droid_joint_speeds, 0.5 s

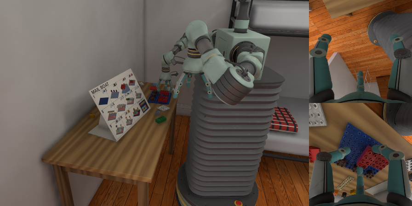R joints 71 73 -101 117 92 -82 -4, 355 -397 59, 0 -5 -100, 22 98 -5, 63, tips 0 -37 146, 36 19 147, -37 19 147. L joints 86 63 -55 140 -124 145 -67, 300 286 343, 0 0 -100, 0 -100 0, 142, tips 0 82 147, 71 -41 147, -71 -41 147. Torso joints 339. Base. Camera 483 1143 714, -3 -90 -44, -100 2 2

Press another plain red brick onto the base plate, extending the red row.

[-0.02, -0.01, 0.00, -0.02, -0.01, 0.03, -0.01, 0.66, 0.000, 0.000, 0.000, -0.019, -0.002, -0.013, 0.018, -0.002, -0.014, 0.00, 0.00, 0.00, 0.00, 0.00, 0.00, 0.00, 0.00, 0.000, 0.000, 0.000, 0.000, 0.000, 0.000, 0.000, 0.000, 0.000, 0.000, 0.000, 0.000, 0.000]
